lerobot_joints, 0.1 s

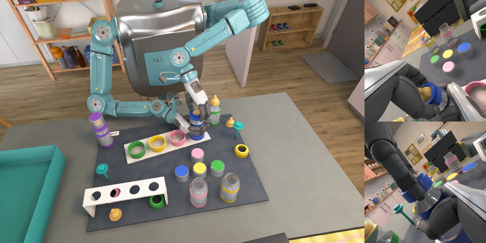R joints 36 23 -64 107 -29 -28 146, 488 85 69, 19 97 -16, 98 -19 0, 3, tips 17 29 121, 22 51 120, 5 43 121. L joints 126 10 -115 113 74 -84 128, 479 46 134, 0 0 -100, -91 -42 0, 44, tips 15 -13 124, 21 -72 125, 4 -71 125. Torso joints 236. Base. Camera 1061 -136 734, -68 14 -72, 25 97 -5
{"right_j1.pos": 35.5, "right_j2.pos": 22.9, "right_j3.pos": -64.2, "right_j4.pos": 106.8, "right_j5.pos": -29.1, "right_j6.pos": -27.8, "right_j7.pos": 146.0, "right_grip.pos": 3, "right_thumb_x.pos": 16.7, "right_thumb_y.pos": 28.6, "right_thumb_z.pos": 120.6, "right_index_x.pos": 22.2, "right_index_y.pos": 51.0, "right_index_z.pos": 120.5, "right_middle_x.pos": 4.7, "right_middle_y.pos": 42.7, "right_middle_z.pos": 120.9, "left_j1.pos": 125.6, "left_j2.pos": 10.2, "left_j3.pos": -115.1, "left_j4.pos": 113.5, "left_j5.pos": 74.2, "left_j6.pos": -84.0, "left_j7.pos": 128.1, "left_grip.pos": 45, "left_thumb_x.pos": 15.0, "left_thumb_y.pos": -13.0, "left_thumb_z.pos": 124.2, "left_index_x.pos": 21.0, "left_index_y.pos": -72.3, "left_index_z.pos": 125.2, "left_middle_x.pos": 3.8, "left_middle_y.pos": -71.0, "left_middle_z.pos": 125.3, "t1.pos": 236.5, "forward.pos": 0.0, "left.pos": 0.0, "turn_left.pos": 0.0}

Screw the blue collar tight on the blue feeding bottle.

{"right_j1.pos": 35.7, "right_j2.pos": 22.9, "right_j3.pos": -64.4, "right_j4.pos": 106.8, "right_j5.pos": -28.9, "right_j6.pos": -27.9, "right_j7.pos": 145.9, "right_grip.pos": 0, "right_thumb_x.pos": 20.2, "right_thumb_y.pos": 62.4, "right_thumb_z.pos": 106.7, "right_index_x.pos": 19.5, "right_index_y.pos": 36.6, "right_index_z.pos": 114.1, "right_middle_x.pos": 5.6, "right_middle_y.pos": 36.6, "right_middle_z.pos": 117.6, "left_j1.pos": 125.8, "left_j2.pos": 11.9, "left_j3.pos": -115.4, "left_j4.pos": 115.4, "left_j5.pos": 71.7, "left_j6.pos": -81.7, "left_j7.pos": 124.6, "left_grip.pos": 30, "left_thumb_x.pos": 18.0, "left_thumb_y.pos": -54.0, "left_thumb_z.pos": 112.2, "left_index_x.pos": 20.0, "left_index_y.pos": -45.4, "left_index_z.pos": 116.1, "left_middle_x.pos": 4.8, "left_middle_y.pos": -57.0, "left_middle_z.pos": 120.3, "t1.pos": 236.5, "forward.pos": 0.0, "left.pos": 0.0, "turn_left.pos": 0.0}
